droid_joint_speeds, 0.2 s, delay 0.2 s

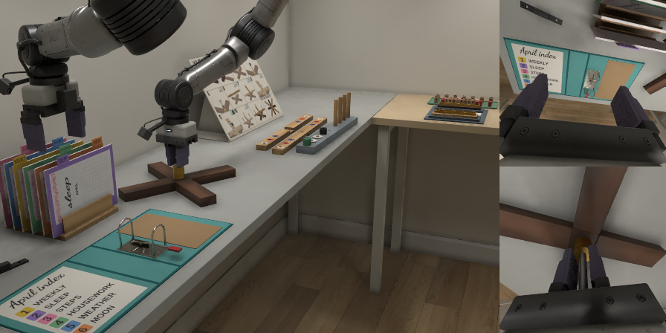R joints 34 7 -90 78 36 -74 -6, 329 47 73, 1 0 -100, 100 -9 1, 20. L joints -12 61 -11 112 54 -81 25, 331 448 239, 0 0 -100, 0 -100 0, 94. Torso joints 752. Base. Camera -456 1215 518, 42 -85 -32, -90 -44 -2

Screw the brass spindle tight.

[0.35, -0.06, -0.53, -0.01, 0.38, 0.27, -1.71, 0.79, 0.00, 0.00, 0.00, 0.00, 0.00, 0.00, 0.00, 0.00, 0.001, 0.000, 0.000, 0.00]
